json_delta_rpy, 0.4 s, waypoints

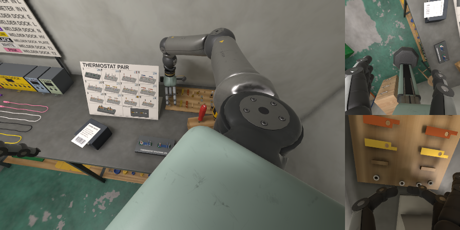R 522 -576 39, -2 3 -100, -68 73 4, 16, tips 0 -18 129, 23 102 129, 0 16 131, -23 98 134. L 399 102 403, 0 0 -100, 0 -100 0, 126, tips 0 76 145, 23 -74 147, 0 -74 147, -23 -74 147. Base. Head -52 52. Camera 102 -61 670, 38 -48 -79, -79 -62 0

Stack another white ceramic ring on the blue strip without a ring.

{"right": {"position": {"x": 2.8, "y": 2.9, "z": -29.9}, "rotation": {"roll": -0.5, "pitch": -0.5, "yaw": -0.2}, "thumb": {"thumb_x": 0.0, "thumb_y": 0.6, "thumb_z": 0.1}, "index": {"index_x": 0.0, "index_y": 0.2, "index_z": -0.2}, "middle": {"middle_x": 0.0, "middle_y": 0.1, "middle_z": -0.1}, "ring": {"ring_x": 0.0, "ring_y": 4.6, "ring_z": -4.7}}, "left": {"position": {"x": -0.4, "y": 0.0, "z": 0.1}, "rotation": {"roll": -0.1, "pitch": 0.0, "yaw": 0.0}}, "base": {"forward": 0.1, "left": 0.2, "turn_left": 0.0}}
